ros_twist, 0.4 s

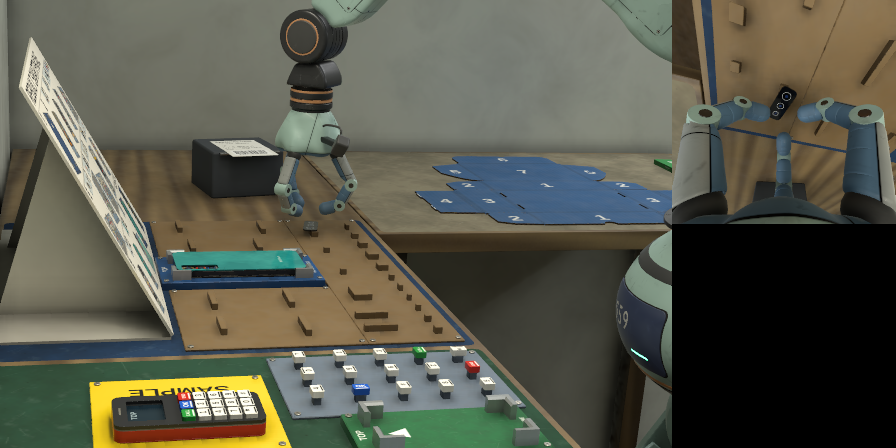R 457 -261 28, -1 0 -100, 99 -14 -1, 34, tips 0 -25 133, 21 13 132, -22 12 133. Base. Camera 622 1274 435, -13 -96 -26, -99 12 6

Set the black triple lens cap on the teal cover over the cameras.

twist: {linear: {x: -0.001, y: 0.003, z: -0.028}, angular: {x: -0.01, y: -0.02, z: -0.02}}
gripper: {position: 0.035}
thumb: {thumb_x: 0.000, thumb_y: 0.000, thumb_z: 0.000}
index: {index_x: 0.000, index_y: 0.000, index_z: 0.000}
middle: {middle_x: 0.000, middle_y: 0.000, middle_z: 0.000}
cmd_vel: {linear: {x: 0.000, y: 0.000}, angular: {z: 0.000}}
